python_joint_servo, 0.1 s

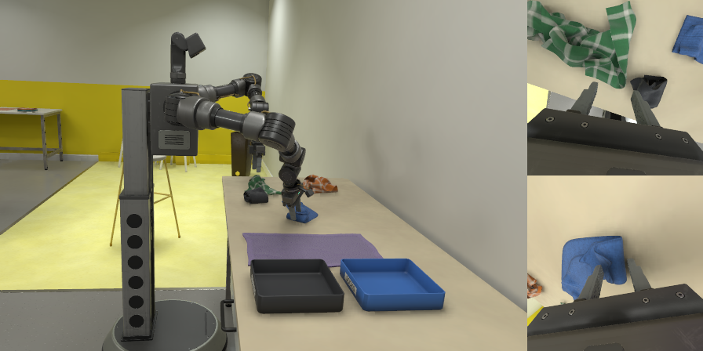R joints 85 37 -115 104 -39 -15 6, 534 -182 856, 24 33 -91, -54 -74 -41, 44. L joints 107 29 -123 127 -62 -2 13, 418 216 957, 0 0 -100, 18 -98 0, 60. Torso joints 781. Base. Camera 139 -1819 1385, 15 96 -22, 99 -14 5
right.servo_j([1.480, 0.652, -2.010, 1.819, -0.683, -0.255, 0.102])
right.gripper.move(0.044)
left.servo_j([1.875, 0.512, -2.140, 2.218, -1.078, -0.028, 0.229])
left.gripper.move(0.060)
torso.move(0.781)
base.move(0.000, 0.000, 0.000)

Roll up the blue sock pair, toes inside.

right.servo_j([1.458, 0.641, -2.011, 1.794, -0.668, -0.257, 0.085])
left.servo_j([1.875, 0.511, -2.139, 2.218, -1.079, -0.027, 0.230])
